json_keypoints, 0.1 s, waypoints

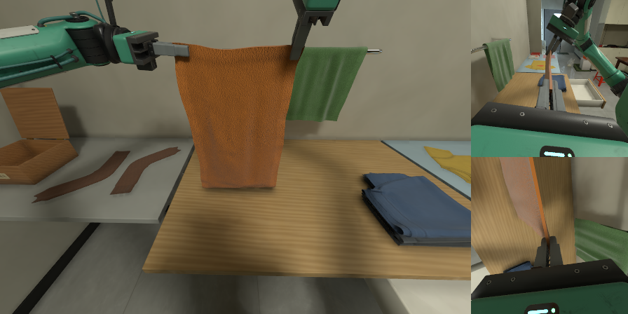R 574 -134 1264, 48 0 -88, 88 0 48, 3. L 574 118 1266, -1 -100 -7, -99 2 -15, 3. Base. Head 0 34. Camera 143 1 1269, 82 0 -57, 0 -100 0
{"right": {"points": [516.1, -133.7, 1368.7, 563.7, -133.9, 1258.0, 584.0, -134.0, 1269.1]}, "left": {"points": [575.5, 237.6, 1274.5, 562.8, 118.1, 1264.6, 585.8, 117.6, 1268.1]}, "base": [0.0, 0.0, 0.000], "head": [0.002, 0.600]}

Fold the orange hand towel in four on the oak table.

{"right": {"points": [486.0, -133.3, 1324.9, 522.6, -133.5, 1210.0, 544.6, -133.6, 1219.5]}, "left": {"points": [535.4, 238.4, 1226.9, 521.8, 119.0, 1216.1, 545.6, 118.4, 1219.7]}, "base": [0.5, 0.3, 0.000], "head": [0.001, 0.601]}
